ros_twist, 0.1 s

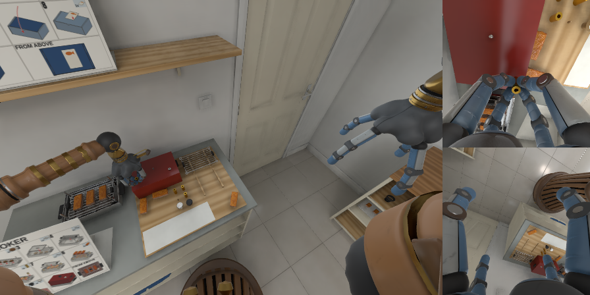R 355 -480 529, 0 0 -100, 0 100 0, 195, tips 0 -110 179, 109 0 179, 0 109 179, -109 0 179. L 602 375 159, 0 0 -100, -27 -96 0, 12, tips 0 15 178, 15 -1 178, -1 -16 178, -16 1 179. Base. Camera 112 -10 906, 66 -8 -75, -12 -99 0

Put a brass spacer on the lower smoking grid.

right_twist: {linear: {x: 0.000, y: 0.000, z: 0.000}, angular: {x: 0.00, y: 0.00, z: 0.00}}
right_gripper: {position: 0.195}
right_thumb: {thumb_x: 0.000, thumb_y: 0.000, thumb_z: 0.000}
right_index: {index_x: 0.000, index_y: 0.000, index_z: 0.000}
right_middle: {middle_x: 0.000, middle_y: 0.000, middle_z: 0.000}
right_ring: {ring_x: 0.000, ring_y: 0.000, ring_z: 0.000}
left_twist: {linear: {x: 0.086, y: 0.224, z: 0.016}, angular: {x: 0.02, y: 0.03, z: 0.19}}
left_gripper: {position: 0.000}
left_thumb: {thumb_x: 0.000, thumb_y: 0.000, thumb_z: 0.000}
left_index: {index_x: 0.000, index_y: 0.000, index_z: 0.000}
left_middle: {middle_x: 0.000, middle_y: 0.000, middle_z: 0.000}
left_ring: {ring_x: 0.000, ring_y: 0.000, ring_z: 0.000}
cmd_vel: {linear: {x: 0.000, y: 0.000}, angular: {z: 0.00}}
